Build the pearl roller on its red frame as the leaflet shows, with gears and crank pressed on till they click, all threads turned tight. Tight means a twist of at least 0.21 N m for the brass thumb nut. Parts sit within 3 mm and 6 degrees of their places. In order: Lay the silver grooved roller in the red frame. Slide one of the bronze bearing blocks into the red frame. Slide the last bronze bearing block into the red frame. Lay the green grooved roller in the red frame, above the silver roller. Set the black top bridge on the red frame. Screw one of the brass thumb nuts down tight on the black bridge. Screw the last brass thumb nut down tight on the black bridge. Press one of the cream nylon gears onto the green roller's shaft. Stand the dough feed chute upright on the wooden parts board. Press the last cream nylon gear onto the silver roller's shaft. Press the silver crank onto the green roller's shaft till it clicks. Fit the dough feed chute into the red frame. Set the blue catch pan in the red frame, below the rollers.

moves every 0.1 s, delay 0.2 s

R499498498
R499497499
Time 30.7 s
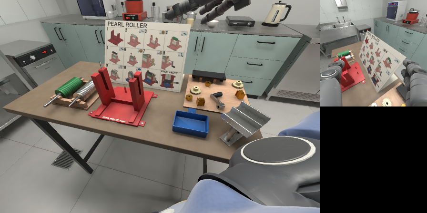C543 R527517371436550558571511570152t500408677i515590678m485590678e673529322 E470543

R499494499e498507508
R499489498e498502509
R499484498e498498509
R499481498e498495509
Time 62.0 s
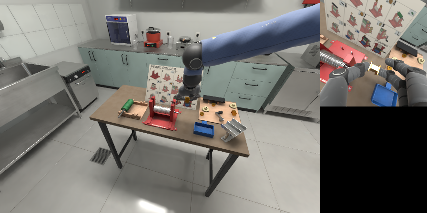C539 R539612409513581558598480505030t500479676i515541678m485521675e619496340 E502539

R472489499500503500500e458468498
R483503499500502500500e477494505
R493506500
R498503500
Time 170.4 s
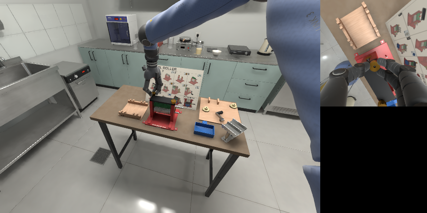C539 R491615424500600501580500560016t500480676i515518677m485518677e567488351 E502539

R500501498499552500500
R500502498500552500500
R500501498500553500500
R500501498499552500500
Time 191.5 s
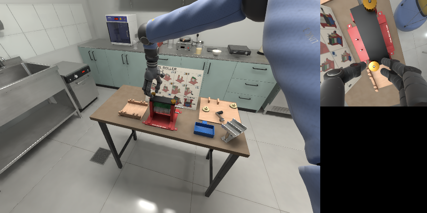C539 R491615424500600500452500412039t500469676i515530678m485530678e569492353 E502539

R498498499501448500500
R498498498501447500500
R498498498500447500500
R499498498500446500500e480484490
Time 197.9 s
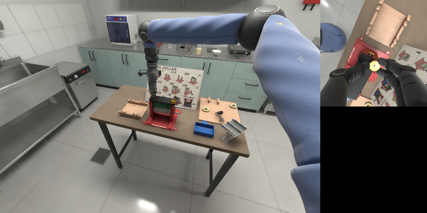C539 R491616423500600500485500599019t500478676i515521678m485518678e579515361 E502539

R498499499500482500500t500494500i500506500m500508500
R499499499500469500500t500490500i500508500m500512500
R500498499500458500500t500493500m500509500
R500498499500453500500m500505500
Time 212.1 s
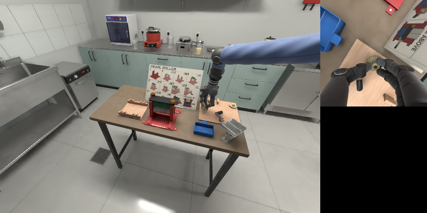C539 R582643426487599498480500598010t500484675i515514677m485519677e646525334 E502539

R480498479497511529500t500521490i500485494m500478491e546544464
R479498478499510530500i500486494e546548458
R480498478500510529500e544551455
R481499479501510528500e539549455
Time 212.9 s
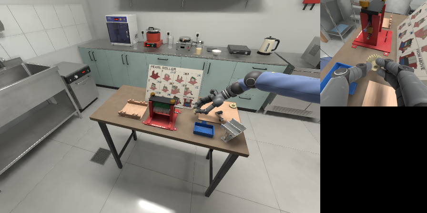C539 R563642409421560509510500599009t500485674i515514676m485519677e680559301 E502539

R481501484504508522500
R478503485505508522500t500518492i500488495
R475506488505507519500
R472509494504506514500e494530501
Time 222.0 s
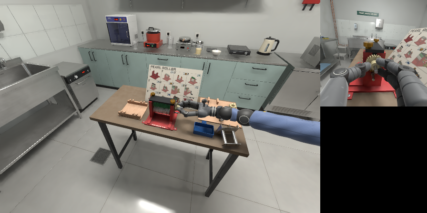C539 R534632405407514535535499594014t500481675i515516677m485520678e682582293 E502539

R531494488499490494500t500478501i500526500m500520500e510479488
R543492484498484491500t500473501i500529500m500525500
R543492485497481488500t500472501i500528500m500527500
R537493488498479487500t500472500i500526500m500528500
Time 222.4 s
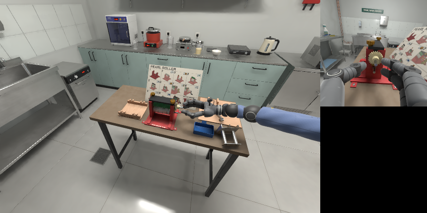C539 R547631400405522522522499597056t500460676i515540678m485539678e685574288 E502539

R529494491499479487500t500479500i500521500m500522500
R522495493499480487500
R518495493500479487500
R517495494502480487500t500498500i500502500
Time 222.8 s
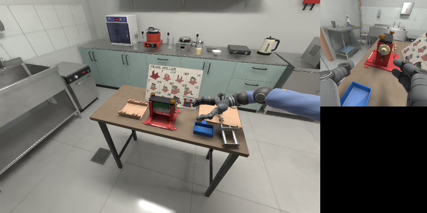C539 R561629395408539494493499600112t500432677i515567678m485567678e683562295 E502539

R516495494503480487500e474464541
R517495493503479487500e467467544
R517496493504478487500e463459545
R517496493505477487500
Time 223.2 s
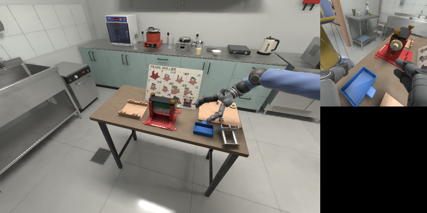C539 R570629392421555471464499593116t500430677i515569678m485568678e673548310 E502539

R518495492507476486500
R520494491509475486500
R522494490510474486500
R522495490511474487500
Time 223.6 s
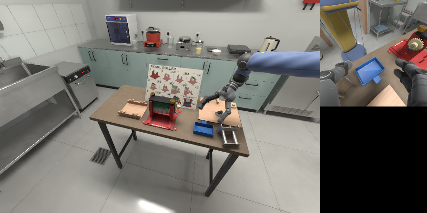C539 R579628388445571455435498576116t500430677i515569678m485569678e659526323 E502539

R521496490512474489500e470458511
R522497489512474490500
R522496489513475491500
R522497489514475493500
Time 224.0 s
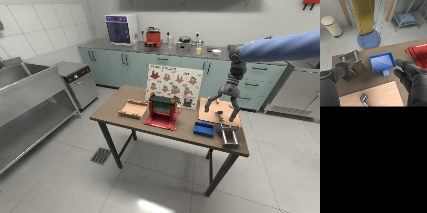C539 R590627384475585454412499547116t500430677i515569678m485569678e648508326 E502539

R521497489514476494500
R519499490513479496500
R513507493509485498500e513502488
R507513495505491499500
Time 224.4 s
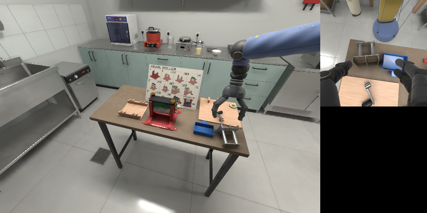C539 R601627380495595468401499513116t500430677i515569678m485569678e652500318 E502539

R503510498503495499500
R500504499
hold
hold
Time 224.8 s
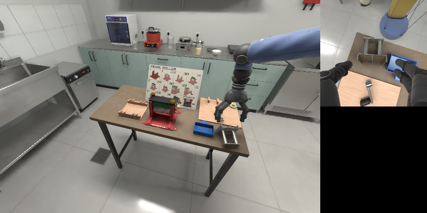C539 R603632380499596472400500504116t500430677i515569678m485569678e654502316 E502539

hold
hold
R502505498500501500500
R504513496500502500500
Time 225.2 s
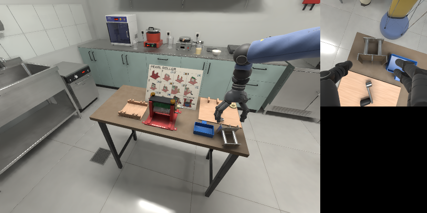C539 R603632380499596473400500504116t500430677i515569678m485569678e655502317 E502539

R503519493500502500500
R500520492
R499519493
R498515494e500508504
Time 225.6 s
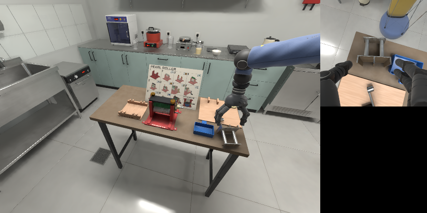C539 R604640377498596472400500506116t500430677i515569678m485569678e657507317 E502539

R498509496e499506504
R498505497e501505502
R499503498
hold
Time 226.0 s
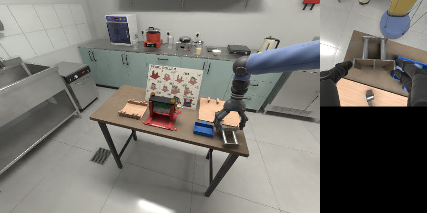C539 R604645376498596472400500506116t500430677i515569678m485569678e657509318 E502539

hold
hold
Rt500510500i500491500m500492500
Rt500513500i500487500m500488500
Ri500487500m500488500
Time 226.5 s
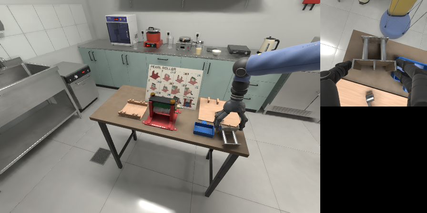C539 R604646376498596473400500506112t500432677i515567678m485567678e657509318 E502539

Rt500506500i500494500m500495500
Rt500498500m500497500
Rt500511500i500487500m500488500
Rt500523499i500478499m500479499
Rt500528498i500477499m500478499
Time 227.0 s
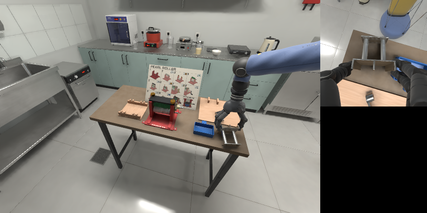C539 R604646376498596473400500506097t500439677i515559678m485559678e657509318 E502539

Rt500533496i500473497m500474497
hold
R499498499
R499496499t500531496
R499491500
R499486501
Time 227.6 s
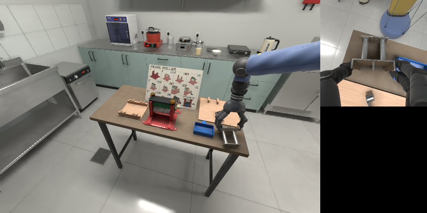C539 R604646376498596472400500506093t500440677i515556678m485556678e658509317 E502539

R499483501
R500482501t500530497i500475498m500476498
R500484501
R499490500
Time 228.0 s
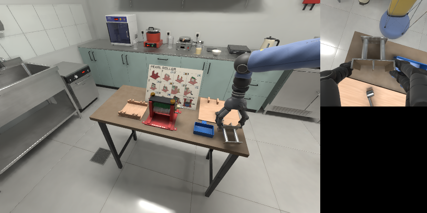C539 R605640377498596473400500506093t500440677i515556678m485556678e658506316 E502539

R499494500
hold
R499497499
hold
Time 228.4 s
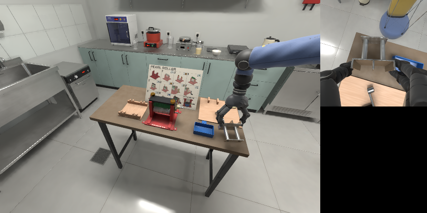C539 R605637377498596473400500506093t500440677i515556678m485556678e658505315 E502539

hold
R498488501501498499500
R497477505504496499500e498488495
R494470511509491500500e500484489
R493470516512486500500e504485486
R493478520515484501500e511497485
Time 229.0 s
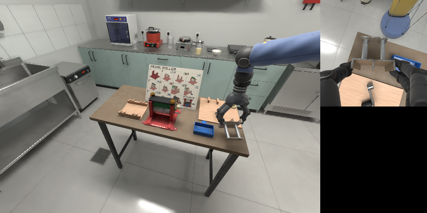C539 R604631379500597477400500501093t500440677i515556678m485556678e657500312 E502539

R493487523516483503500e521514484
R493494522516482504500e526525483
R494494522517482505500e530533480
R493494522517482506500e533541478
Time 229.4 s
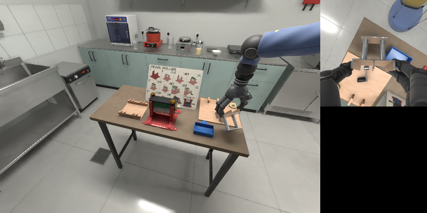C539 R601624389500600500403500476093t500440677i515556678m485556678e665503306 E502539

R494494522516482507500e530539477
R495495523516483509500e526532475
R494496524515482510500
R494496524514482511500
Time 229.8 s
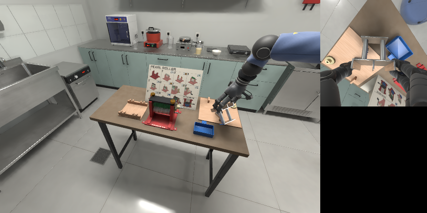C539 R598622400487597522413500450093t500440677i515556678m485556678e676517296 E502539

R495497524514482512500
R495498524513482513500
R496498524513482514500
R496499525512482515500e506522497
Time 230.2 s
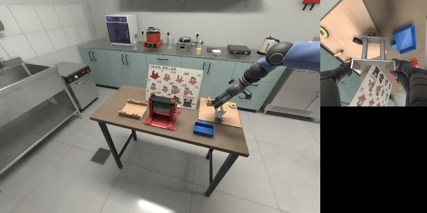C539 R595621412464587534431499428093t500440677i515556678m485556678e682527290 E502539

R496500525511483515500
R495502525509483515500
R495506524508483516500
R496515520507486514500
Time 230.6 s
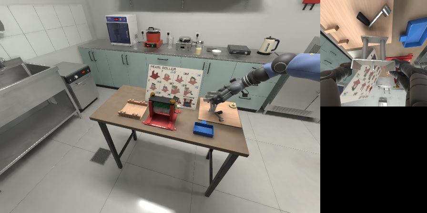C539 R592621423438571533453499412093t500440677i515556678m485556678e682535293 E502539

R498524513505490510500
R498522506502495506500
R499514501501499502500
R499506499501500501500
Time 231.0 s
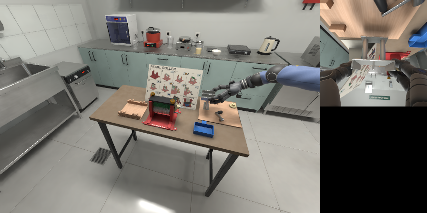C539 R590629431421557523471499404093t500440677i515556678m485556678e679544301 E502539

R499501499
hold
hold
hold
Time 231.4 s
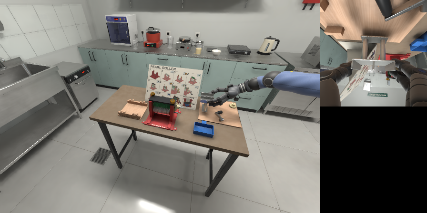C539 R590632431420555523472499404093t500440677i515556678m485556678e679546301 E502539

hold
R499500499501500501500
R499502499501500502500
R499503499501500502500
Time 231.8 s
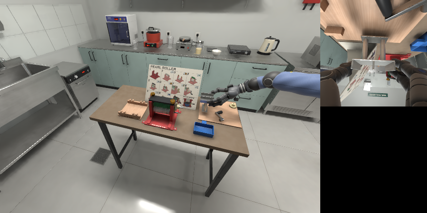C539 R590632431420555524471499404093t500440677i515556678m485556678e679546301 E502539

R499502499
R499504498500500501500e499503503
R498504498
R498502499
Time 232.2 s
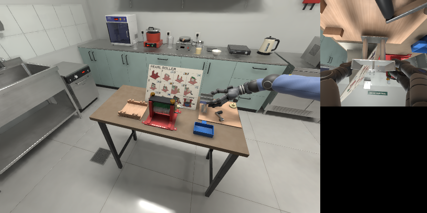C539 R590635431419553524471499404093t500440677i515556678m485556678e679548301 E502539

R499501499
hold
hold
R499499499t500523499i500481499m500481499
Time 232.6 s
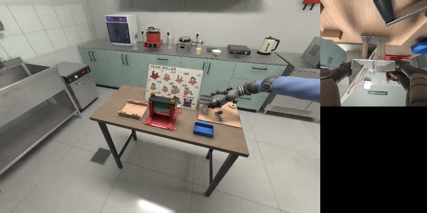C539 R590636431418553524471499404094t500440677i515556678m485556678e679548302 E502539

Rt500508500i500493500m500494500
Rt500499500i500501500m500501500
Rt500498500i500502500m500502500
Rt500498500i500504500m500504500
Rt500497500i500504500m500504500
R499499499t500492500i500509500m500509500
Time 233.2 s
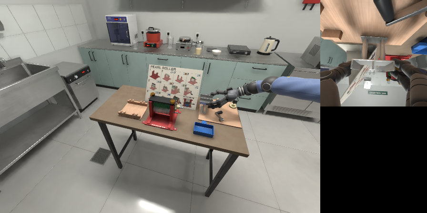C539 R590636431418553524471499404099t500437677i515559678m485559678e679548302 E502539

Rt500494500
hold
hold
hold
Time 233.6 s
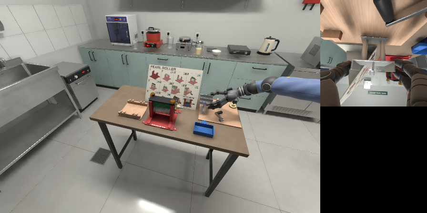C539 R590637431418553524471499404114t500431677i515567678m485567678e679549302 E502539

hold
hold
hold
R499499499
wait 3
R499497498
R502495498
R506492497
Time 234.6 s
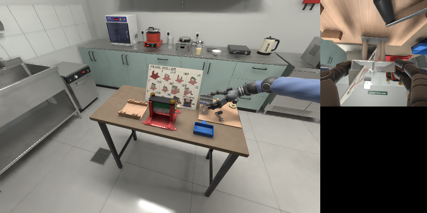C539 R590637431418553524472499404114t500431677i515567678m485567678e679549302 E502539

R512486495
R517481493
R519479493
R518480493
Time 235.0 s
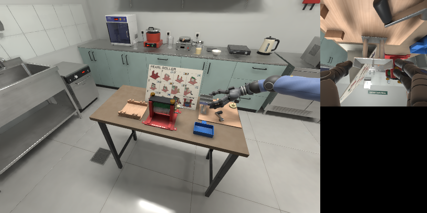C539 R595633430418553524471499404114t500431677i515567678m485567678e681547298 E502539

R513484495
R507489497
R502495498
R500497499
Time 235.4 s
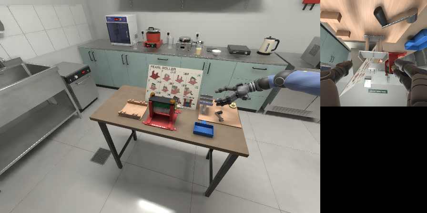C539 R602626428418553524471499404114t500431677i515567678m485567678e683544294 E502539

hold
R499498499
Rt500508500i500496500m500496500
R501498499500504498500t500516500i500488500m500488500
R505498500499509496500t500514500i500488500
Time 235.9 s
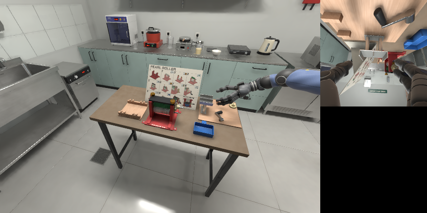C539 R602625428418553524472499404114t500431677i515567678m485567678e683544294 E502539

R509499501498516494500t500507500i500488500m500488500
R512501502496522492500t500502500i500488500m500488500e508497482
R515502502495525491500t500502500i500488500m500488500e507495483
R515502503494527491500t500505500i500488500m500488500e505495487
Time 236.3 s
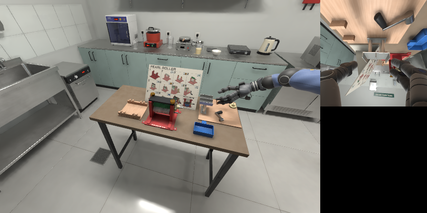C539 R606626429428559536455499411086t500445677i515554678m485554678e686543287 E502539

R515503504493527492500t500508500i500488500m500488500
R515502505492527493500t500511500i500488500m500488500
R515503505491528493500t500512500i500488500m500488500
R514503505490528493500t500512500i500489500m500489500
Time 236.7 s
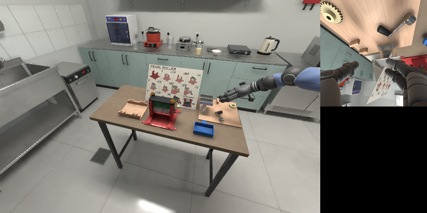C539 R614627431454571554423499436066t500451677i515539678m485539678e688540283 E502539

R514503506490527495500t500512500i500495500m500495500e486485526
R514503506489527496500i500499500m500499500e482482531
R515503506488527497500t500507498i500493498m500493498e479484535
R515503506488528498500t500503500i500498500m500498500e476487538
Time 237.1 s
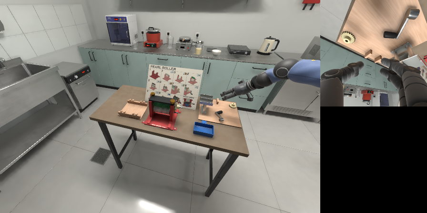C539 R622630434483581556404499473040t500466677i515528678m485528678e683535292 E502539

R515503506488528499500t500506499i500496499m500496499e474487538
R516504507489527500500t500514496i500491497m500491497
R516503507489528501500t500501500i500499500m500499500
R516504507488528503500i500504501m500503501
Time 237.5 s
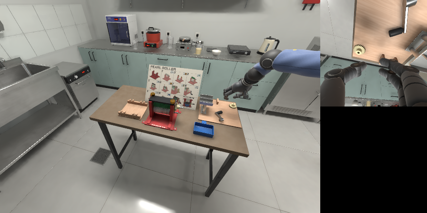C539 R630632437505590543401499514030t500472676i515525677m485525677e673529307 E502539

R516503507489527504500i500506502m500506502
R516504506490527505500e472502533
R516503506491526506500
R515504506492524506500
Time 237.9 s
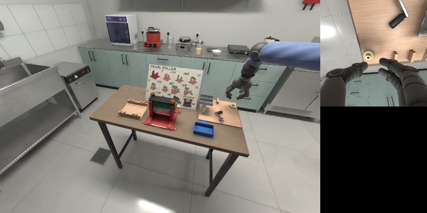C539 R639635439514596524415499553031t500472676i515526678m485525678e662528320 E502539

R511511504494518504500
R507516502497511502500
R503512500499505501500
R500503499500502500500
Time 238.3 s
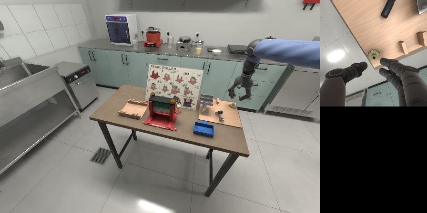C539 R645639442512599509436500577031t500472676i515526678m485526678e655533329 E502539

hold
hold
hold
hold
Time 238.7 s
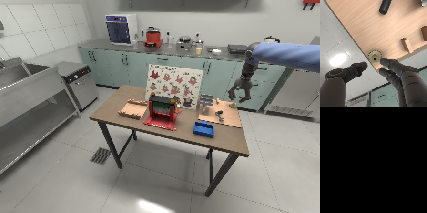C539 R645642442511599509439500579031t500472676i515526678m485526678e654534329 E502539

R499505499
R499511498
R499513498
R499512499
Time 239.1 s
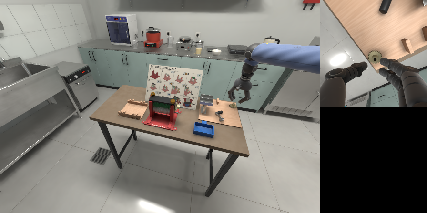C539 R645645442511599508439500579031t500472676i515526678m485526678e654535329 E502539

R498513499e495509507
R498513499e496508505
R499510499
R500505498
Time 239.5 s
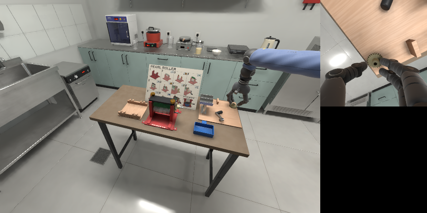C539 R645651442511599508439500579031t500472676i515526678m485526678e654538330 E502539

hold
hold
R499499499t500507500i500492500m500492500
Rt500511500i500489500m500489500
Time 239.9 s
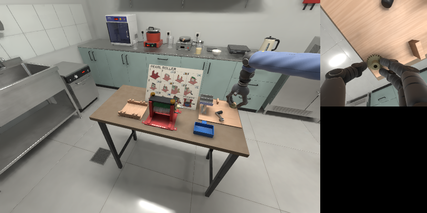C539 R645653442511599509439500579031t500472676i515526678m485526678e654539330 E502539

Rt500501500i500498500m500499500
Rt500510496i500490497m500492497
Rt500520492i500483494m500484494
Rt500528487i500477491m500477491
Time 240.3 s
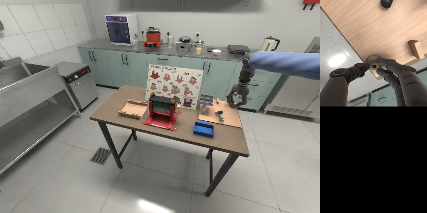C539 R645653442511599509439500579018t500479675i515520677m485519677e654539330 E502539

Rt500524489i500481493
Rt500521491i500484494m500482493
R499495499t500518492i500485495m500484494
R499490499i500485494
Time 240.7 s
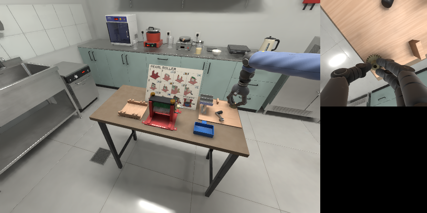C539 R645653442511599509439500579009t500484674i515516677m485516677e654539330 E502539

R499480499t500516493i500487495m500485494
R498469498t500513495i500489496m500487495
R498462498e494480502
R497459498499500501500t500513495e490472503
